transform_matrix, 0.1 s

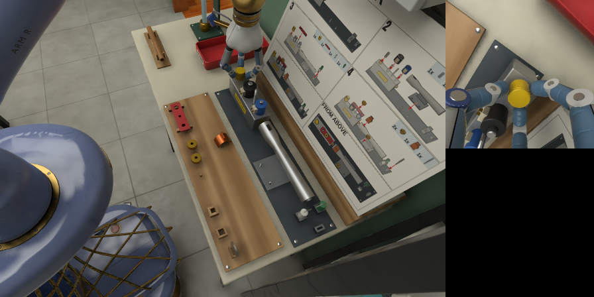R 631 79 79, 0 0 -100, 99 -10 0, 31, tips 0 -23 146, 20 12 146, -20 12 147. Base. Camera 278 -332 593, 29 40 -87, 82 -57 2
matrix: 0.102 0.995 -0.002 0.631 0.995 -0.102 0.001 0.079 0.001 -0.002 -1.000 0.079; gripper: 0.031; thumb: 0.000 -0.023 0.146; index: 0.020 0.012 0.146; middle: -0.020 0.012 0.147
base: 0.000 0.000 0.000

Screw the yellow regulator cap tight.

matrix: -0.409 0.913 -0.002 0.631 0.913 0.409 -0.001 0.079 0.000 -0.002 -1.000 0.079
